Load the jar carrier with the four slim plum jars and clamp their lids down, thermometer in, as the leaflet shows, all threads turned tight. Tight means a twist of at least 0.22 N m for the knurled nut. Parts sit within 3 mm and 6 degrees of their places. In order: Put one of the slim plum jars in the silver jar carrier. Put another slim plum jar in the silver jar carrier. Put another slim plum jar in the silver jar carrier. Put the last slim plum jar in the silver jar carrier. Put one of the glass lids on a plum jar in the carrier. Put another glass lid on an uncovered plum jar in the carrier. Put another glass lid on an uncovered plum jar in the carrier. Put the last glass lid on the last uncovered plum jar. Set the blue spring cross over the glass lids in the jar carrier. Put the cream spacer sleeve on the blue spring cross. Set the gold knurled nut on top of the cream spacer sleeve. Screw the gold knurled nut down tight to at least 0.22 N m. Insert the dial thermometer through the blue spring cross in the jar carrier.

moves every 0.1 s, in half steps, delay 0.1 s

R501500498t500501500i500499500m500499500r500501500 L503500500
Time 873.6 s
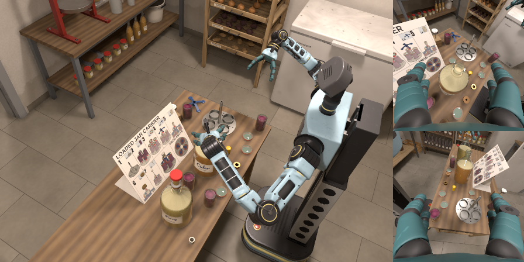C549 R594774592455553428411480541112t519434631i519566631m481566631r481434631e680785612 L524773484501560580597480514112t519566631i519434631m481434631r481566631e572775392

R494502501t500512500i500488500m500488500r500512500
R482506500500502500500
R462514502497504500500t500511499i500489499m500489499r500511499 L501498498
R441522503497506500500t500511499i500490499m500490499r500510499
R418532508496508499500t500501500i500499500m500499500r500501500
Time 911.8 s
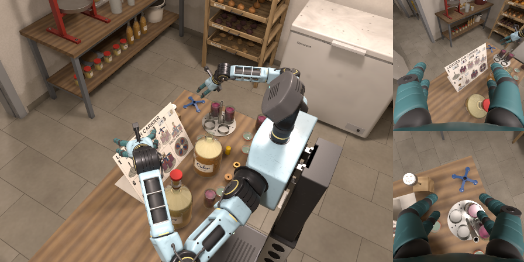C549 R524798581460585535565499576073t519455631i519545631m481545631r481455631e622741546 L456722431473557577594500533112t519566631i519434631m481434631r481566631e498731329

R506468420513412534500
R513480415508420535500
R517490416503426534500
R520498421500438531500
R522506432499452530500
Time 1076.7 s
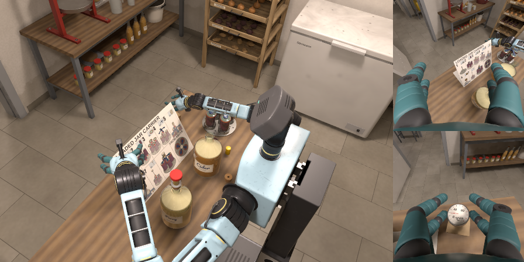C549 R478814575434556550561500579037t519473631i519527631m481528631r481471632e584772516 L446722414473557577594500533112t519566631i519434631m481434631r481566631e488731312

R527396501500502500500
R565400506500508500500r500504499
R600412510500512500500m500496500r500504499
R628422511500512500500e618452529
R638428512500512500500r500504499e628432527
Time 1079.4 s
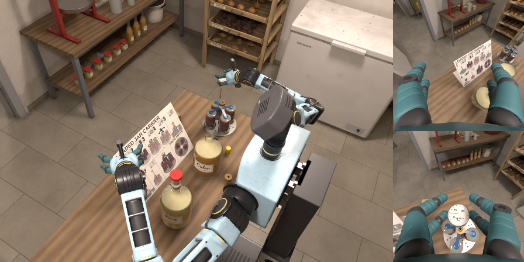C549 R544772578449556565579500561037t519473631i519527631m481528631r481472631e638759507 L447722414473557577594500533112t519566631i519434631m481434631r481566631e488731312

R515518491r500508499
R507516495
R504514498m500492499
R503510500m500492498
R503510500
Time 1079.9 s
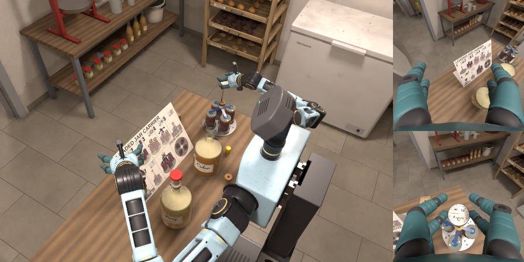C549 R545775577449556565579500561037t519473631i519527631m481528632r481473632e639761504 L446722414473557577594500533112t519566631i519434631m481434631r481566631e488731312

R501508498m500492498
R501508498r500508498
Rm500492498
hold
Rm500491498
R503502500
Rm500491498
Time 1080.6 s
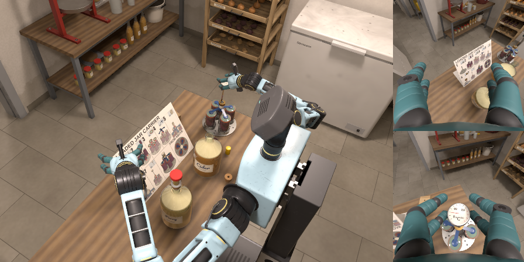C549 R545776577449556565579500561037t519473631i519527631m481528631r481473631e639762504 L446722414473557577594500533112t519566631i519434631m481434631r481566631e488731312

R503504500e503492503
R501512498e503494503
R501520498e501500498
R501530498
R502534501
R503542500m500498499r500502499
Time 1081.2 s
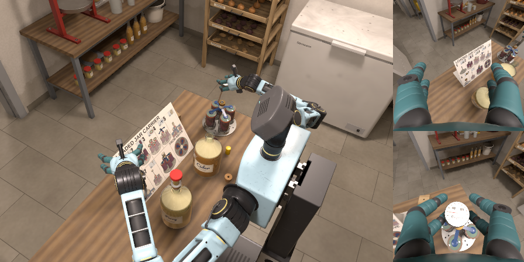C549 R545780577449556565579500561037t519473631i519527631m481521630r481479630e639762503 L446722414473557577594500533112t519566631i519434631m481434631r481566631e488731313

R504548498m500500499r500500499
R503552497m500503500r500498500
R501554498m500505501r500497501e499510492
R501554498m500506502r500496502
R503554497r500496501
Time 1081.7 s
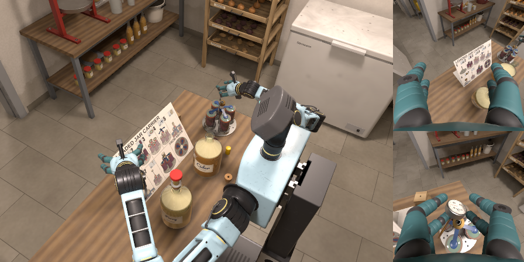C549 R545791577449556565579500561037t519473631i519527631m481523630r481477630e639765501 L446722414473557577594500533112t519566631i519434631m481434631r481566631e488731313

R503552497r500496501
R501548498
R501542498
R501536498
R501526498
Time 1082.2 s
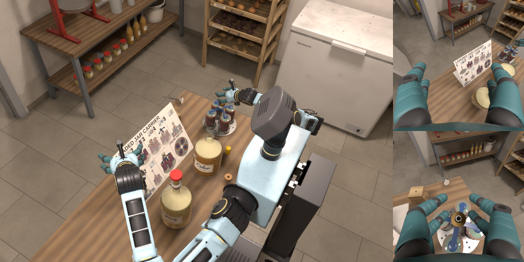C549 R545802577449556565579500561037t519473631i519527631m481527631r481473631e637769498 L446722414473557577594500533112t519566631i519434631m481434631r481566631e488731313

R504518498e498500499
R504510498
hold
hold
hold
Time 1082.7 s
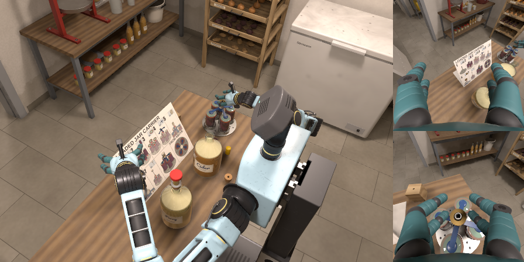C549 R546805577449556565579500561037t519473631i519527631m481527631r481473631e637769498 L446722414473557577594500533112t519566631i519434631m481434631r481566631e488731312

hold
hold
hold
hold
hold
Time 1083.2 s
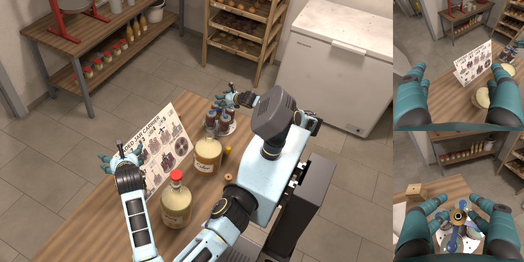C549 R546805577449556565579500561037t519473631i519527631m481527631r481473631e637769498 L446722414473557577594500533112t519566631i519434631m481434631r481566631e488731312

hold
hold
hold
R501484498 L495504491500506500500e503508497
R503466500 L488510483502514501500e504518498
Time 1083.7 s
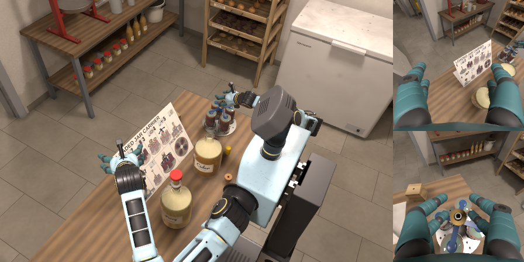C549 R546805577449556565579500561037t519473631i519527631m481527631r481473631e637769498 L446722414474557578595500532112t519566631i519434631m481434631r481566631e488731312

R510444503498498496500 L478520467502522501500e504540501
R525430505494492492500t500494500i500506500m500506500r500495500 L477528453504524501500e504562508
R556424504489478488500t500488500i500512500m500512500r500488500e547420512 L483538432503520500500e513592513
R584428501486464489500e554436485 L495544414503510500500
R602442498494456495500e549474450 L514540398500496500500
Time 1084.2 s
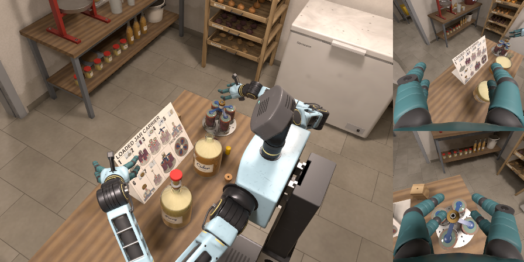C549 R553792577446563556572500569056t519463631i519536631m481536631r481464631e644758500 L442728404485555582598500518112t519566631i519434631m481434631r481566631e490746314

R606462493502454504500e533516428 L527536391497484500500
R594480492507462511500r500499500e514540429 L532528397496478499500
R575492494508472512500 L531520412494478498500
R545498498507484511500 L524512429493484496500
L516508446493488496500
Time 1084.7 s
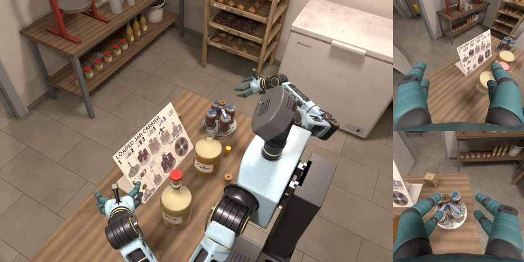C549 R571786575431558542552500585061t519461631i519538631m481538631r481462631e648762487 L448734382474555579595500530112t519566631i519434631m481434631r481566631e501764316

L509504466
hold
hold
hold
hold
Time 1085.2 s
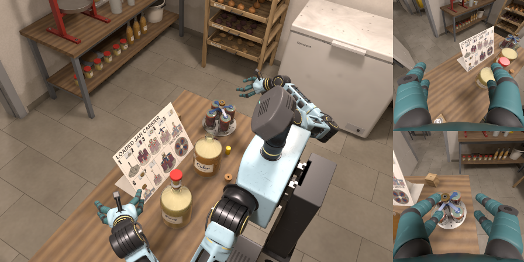C549 R572787576430557542551500586061t519461631i519538631m481538631r481462631e648763486 L448734378473557577594500533112t519566631i519434631m481434631r481566631e502765316

B499496500
L501500498 B496490500
B493482500
B491475500
B489468500
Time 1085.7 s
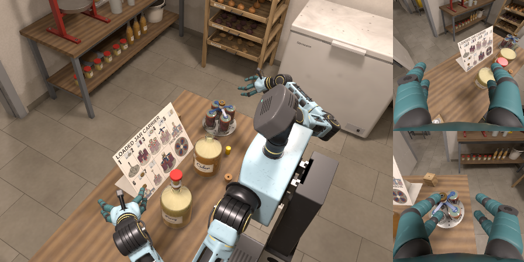C549 R577786580430557542551500586061t519461631i519538631m481538631r481462631e654763491 L453735382473557577594500533112t519566631i519434631m481434631r481566631e508765320

B486462499
B484455499
B482450499
B480445500
B478441500
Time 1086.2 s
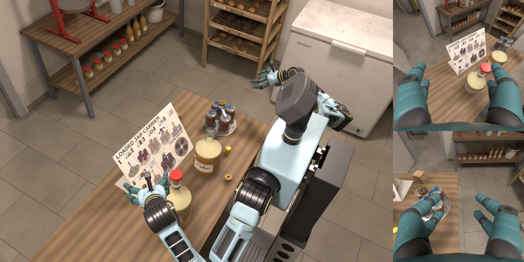C549 R597787596430557542552500586061t519461631i519538631m481538631r481462631e674763507 L473735399473557577595500533112t519566631i519434631m481434631r481566631e527765337

B477437500
B476434499
B476432499
B475431499
B475431499
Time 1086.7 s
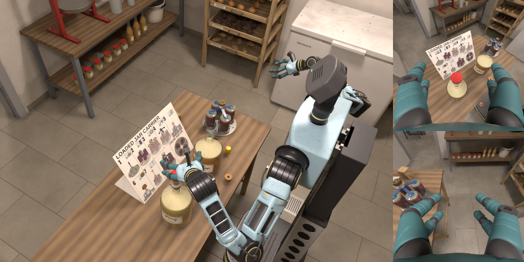C549 R626787620430557542552500586061t519461631i519538631m481538631r481462631e702763530 L502734423473558577595500533112t519566631i519434631m481434631r481566631e556765360

B475432499
B476433499
B477435499
B478438500
B479442500
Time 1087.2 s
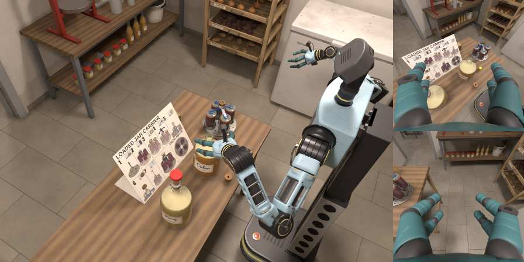C549 R656787643430557543552500585061t519461631i519538631m481538631r481462631e731763553 L531734447474558577595500532112t519566631i519434631m481434631r481566631e584765384

B480446499
B482451499
B485457500
B487464500
B489471500
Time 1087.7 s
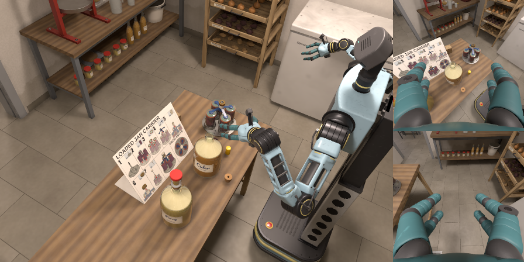C549 R677787660430557543552500585061t519461631i519538631m481538631r481462631e752763569 L552734463474558577595500532112t519566631i519434631m481434631r481566631e604765400

B492477500
B495484500
B497492499
B499497501
B500496505
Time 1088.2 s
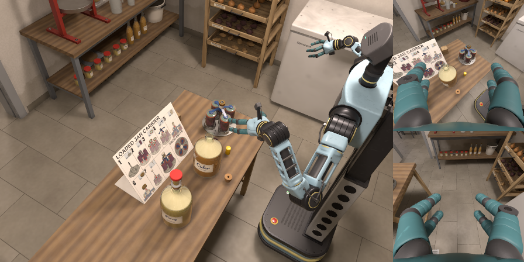C549 R683787664430557543552500585061t519461631i519538631m481538631r481462631e758763574 L557734468474558577595500532112t519566631i519434631m481434631r481566631e610765405

B500491509
B500486514
B500481519
B500477524
B500473528
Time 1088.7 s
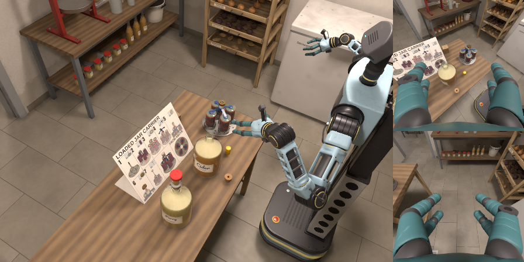C549 R676787670428557539547500588061t519461631i519538631m481538631r481462631e757763585 L563734467469558576593500537112t519566631i519434631m481434631r481566631e619765408

B500468532
B501464537
B501460541
B501456545
B501452548
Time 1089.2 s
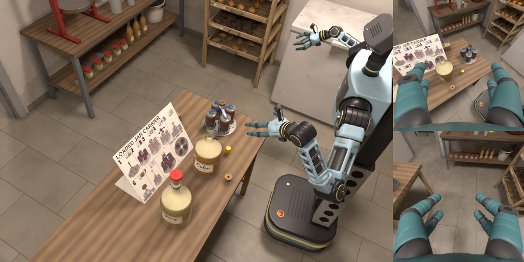C549 R661786684423557528535500594061t519461631i519538631m481538631r481462631e753763611 L577734467459557571587500550112t519566631i519434631m481434631r481566631e641765416

B502449552
B502446555
B502443559
B502440562
B502437564
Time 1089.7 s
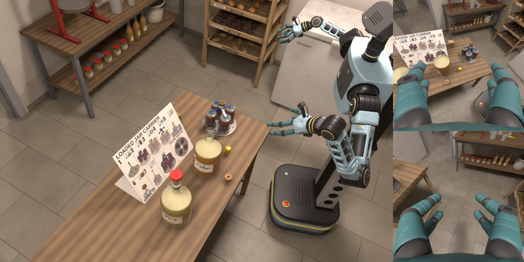C549 R636786701419557512515500599061t519461631i519538631m481538631r481462631e740763648 L598734471445557561575500567112t519566631i519434631m481434631r481566631e671765434

B503435566
B503434568
B503432570
B503430571
B504429572
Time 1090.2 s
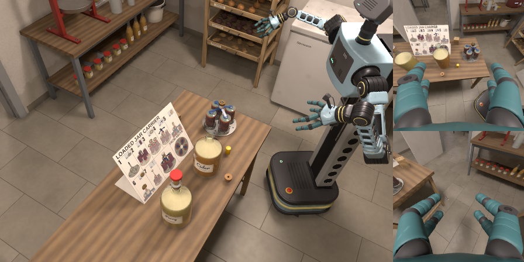C549 R601786713418557491489500599061t519461631i519538631m481538631r481462631e716763688 L621734481432557546556500583112t519566631i519434631m481434631r481566631e701765464

B504429573
B504428574
B504428574
B503428573
B503429573
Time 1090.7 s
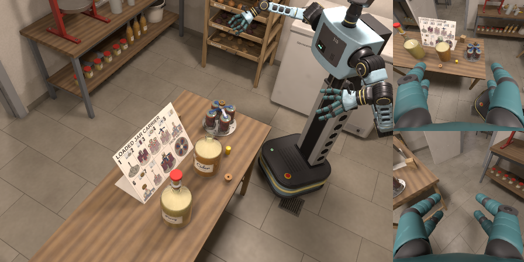C549 R561787717424557470463500593061t519461631i519538631m481538631r481462631e678763723 L642734499422557526532500595112t519566631i519434631m481434631r481566631e724765503

B503429572
B504430571
B503432570
B503434568
B503436566
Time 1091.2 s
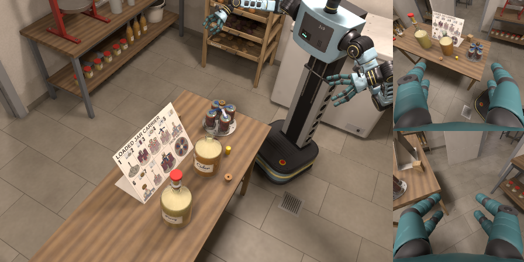C549 R524787711434557451441500581061t519461631i519538631m481538631r481462631e635763746 L658734521418557505506500600112t519566631i519434631m481434631r481566631e736765546

B503438563
B502440561
B502443558
B502446555
B502449552
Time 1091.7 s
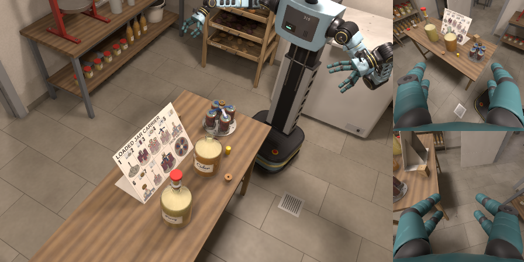C549 R494787698446557438425500566061t519461631i519538631m481538631r481462631e595763757 L666734541419557487484500599112t519566631i519434631m481434631r481566631e737765583

B501453549
B501457545
B501461540
B501464536
B500468532
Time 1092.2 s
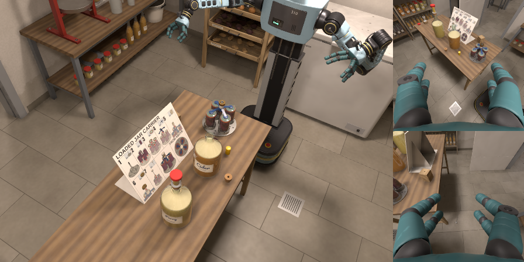C549 R474787684457557430415500553061t519461631i519538631m481538631r481462631e565763758 L669734557422558474469500595112t519566631i519434631m481434631r481566631e733765609

B500473528
B500478523
B500482518
B500486514
B500491509
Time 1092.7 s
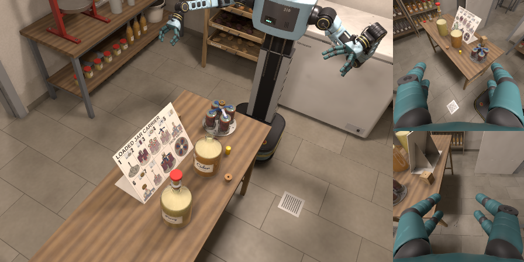C549 R465787676462557427411500546061t519461631i519538631m481538631r481462631e550763757 L670734565425558468461500592112t519566631i519434631m481434631r481566631e729765622

hold
hold
hold
hold
hold
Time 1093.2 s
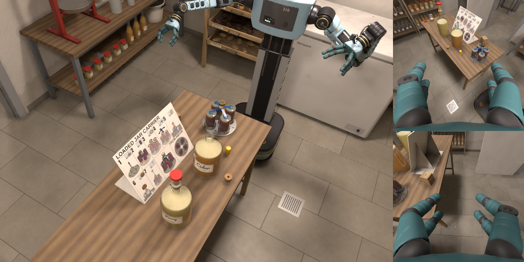C549 R465787675463557427411500545061t519461631i519538631m481538631r481462631e548763757 L670734565425557468461500592112t519566631i519434631m481434631r481566631e729765623

hold
hold
R502502501 L502502501
R502506501e500508500 L502508501e500508500
R502514501e500516500 L502516501e500516500
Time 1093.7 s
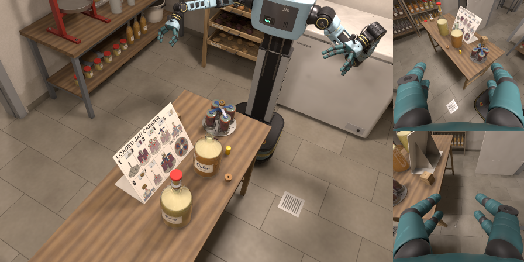C549 R465787675463557427411500545061t519461631i519538631m481538631r481462631e549763757 L670735565425558468461500592112t519566631i519434631m481434631r481566631e729766623

R500524500e500526500 L502524501e501524498
R500530500e500532500 L500530500e501532498
R500538500e500540500 L500538500e501538498
R502546501e500546500 L502546501e500546500
R502554501e500552500 L502554501e499554502
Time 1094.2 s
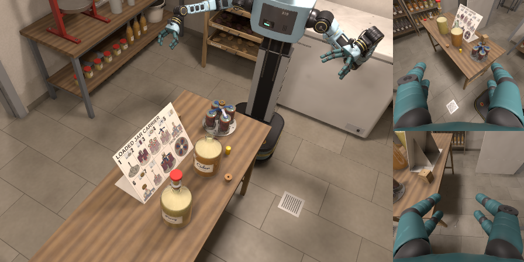C549 R465794675463557427411500545061t519461631i519538631m481538631r481462631e549771757 L670742565425558468461500592112t519566631i519434631m481434631r481566631e729773623

R502560501e501556498 L502560501e497560503
R502564501e501558498 L502564501e496562505
R500562500e501556498 L502560501e497560503
R500556500e500554500 L502556501e499554502
R499550502e500552500 L499550502e500550500
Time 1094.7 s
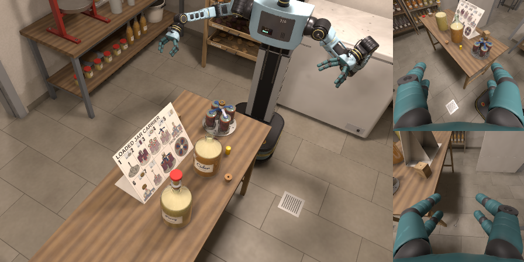C549 R465808675463557427411500545061t519461631i519538631m481538631r481462631e549783757 L670755565425557468461500592112t519566631i519434631m481434631r481566631e728786624

R500548503e500550500 L499550502e500550500
R500550503e500550500 L502550501e500550500
R502550501e500550500 L502550501e500550500
R502548501e500550500 L502548501e501548498
R502550501e500550500 L502550501e500550500
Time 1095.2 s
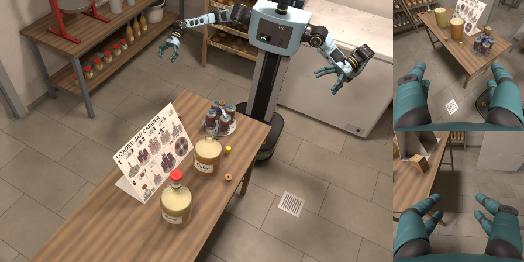C549 R465819675463557427411500545061t519461631i519538631m481538631r481462631e549794757 L670766566425558468461500592112t519566631i519434631m481434631r481566631e728797624

R500550500e500550500 L502550501e500550500
R500550500e500550500 L502548501e500550500
R500546500e500550500 L500548500e501548498
R502550501e500550500 L500550500e500552500
R502550501e500552500 L500552500e500552500
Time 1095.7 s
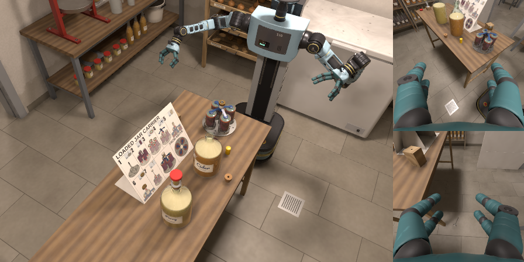C549 R465829675463557427411500545061t519461631i519538631m481538631r481462631e549805757 L670777565425558468461500592112t519566631i519434631m481434631r481566631e728808624

R502552501e500552500 L502552501e500552500
R500550500e500552500 L500550503e501550498
R500552500e500552500 L502552501e500552500
R500552500e500552500 L502552501e500552500
R502550501e500552500 L502550501e500552500
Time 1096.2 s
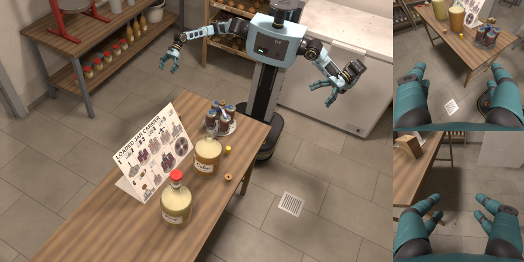C549 R465841675463557427411500545061t519461631i519538631m481538631r481462631e549816757 L670789565425558468461500592112t519566631i519434631m481434631r481566631e728819624

R502548501e500550500 L502548501e501550498
R502550501e500552500 L500550500e500552500
R500550500e500552500 L500552500e500552500
R500554500e500552500 L500554500e499554502
R499550502e500550500 L500550503e500550500
